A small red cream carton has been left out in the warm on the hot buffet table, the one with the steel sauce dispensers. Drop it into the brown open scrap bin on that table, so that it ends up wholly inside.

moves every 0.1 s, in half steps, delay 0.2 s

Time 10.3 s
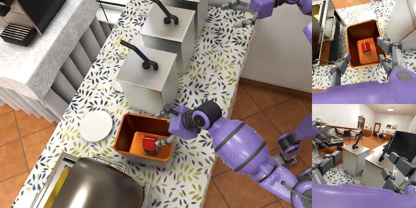C560 R544702457402507479479505598128e684721457 L476728349438577516525500597087e573694280

hold
hold
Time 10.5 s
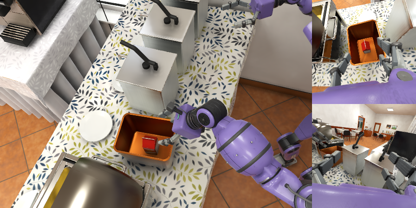C560 R544702457402507479479505598128e684721457 L477727349439577516525500597087e573694280

hold
L500500500
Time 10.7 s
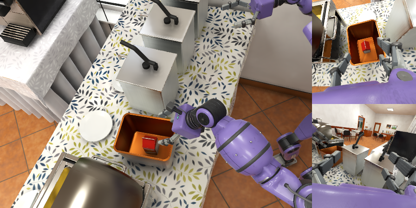C560 R543702457402507479479505598128e684721457 L477727349439578516525500597087e573694280

hold
hold
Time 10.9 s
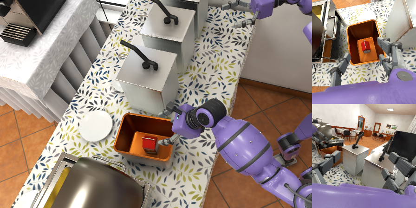C560 R544702457402507479479505598128e684721457 L477727349439578516525500597087e572694280

hold
hold
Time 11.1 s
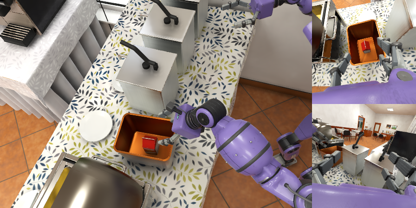C560 R544702457402507479479505598128e684721457 L477727349439578516525500597087e573694280

hold
hold
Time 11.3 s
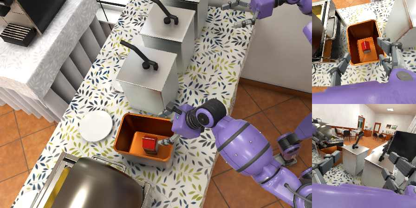C560 R544702457402507479479505598128e684721457 L477727349439578516525500597087e573694280

done
